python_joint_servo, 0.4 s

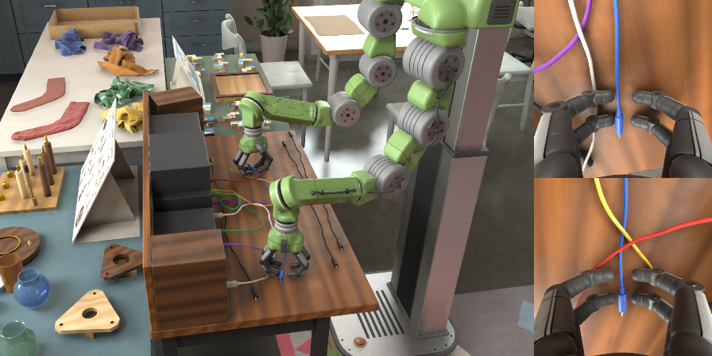R joints 1 -5 28 80 133 130 117, 473 -203 -3, 0 0 -100, 96 27 0, 21, tips 18 -18 130, 18 18 130, -18 19 130, -18 -19 130. L joints 18 0 24 78 134 129 96, 471 323 -3, 0 0 -100, -94 34 0, 20, tips 19 18 130, 18 -18 130, -18 -18 130, -18 19 130. Torso joints 729. Base. Camera 735 1472 1022, -15 -84 -53, -98 18 1
right.servo_j([0.013, -0.082, 0.496, 1.389, 2.323, 2.265, 2.034])
right.gripper.move(0.021)
right.move_thumb(0.018, -0.018, 0.130)
right.move_index(0.018, 0.018, 0.130)
right.move_middle(-0.018, 0.019, 0.130)
right.move_ring(-0.018, -0.019, 0.130)
left.servo_j([0.311, 0.004, 0.426, 1.370, 2.330, 2.256, 1.676])
left.gripper.move(0.020)
left.move_thumb(0.019, 0.018, 0.130)
left.move_index(0.018, -0.018, 0.130)
left.move_middle(-0.018, -0.018, 0.130)
left.move_ring(-0.018, 0.019, 0.130)
torso.move(0.729)
base.move(0.000, 0.000, 0.000)

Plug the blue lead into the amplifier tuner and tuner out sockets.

right.servo_j([0.013, -0.083, 0.497, 1.389, 2.323, 2.265, 2.029])
right.gripper.move(0.018)
right.move_thumb(0.018, -0.016, 0.130)
right.move_index(0.018, 0.016, 0.130)
right.move_middle(-0.018, 0.016, 0.130)
right.move_ring(-0.018, -0.015, 0.130)
left.servo_j([0.311, 0.004, 0.425, 1.369, 2.332, 2.254, 1.672])
left.gripper.move(0.018)
left.move_thumb(0.018, 0.016, 0.130)
left.move_index(0.018, -0.016, 0.131)
left.move_middle(-0.018, -0.016, 0.130)
left.move_ring(-0.018, 0.016, 0.130)
